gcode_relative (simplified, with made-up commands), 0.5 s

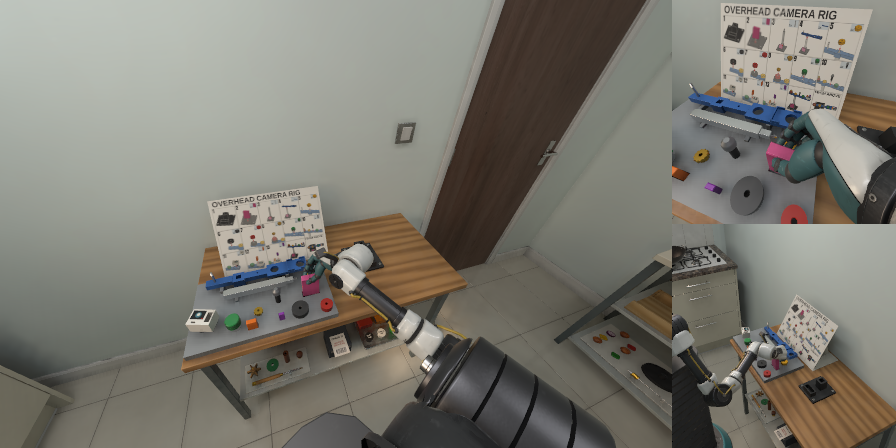R 496 -322 107, 23 52 -82, 92 -40 0, 17, tips 16 30 124, 21 61 125, 3 61 125, -12 60 122, -28 58 110. Base. Head -41 36. Camera 73 -63 710, 59 -53 -61, -66 -75 2

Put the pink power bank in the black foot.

G91 G1 X-11.8 Y-68.9 Z33.1 A0.0 B0.0 C0.0 S1.8
M100 (thumb) -0.9 1.0 -0.4
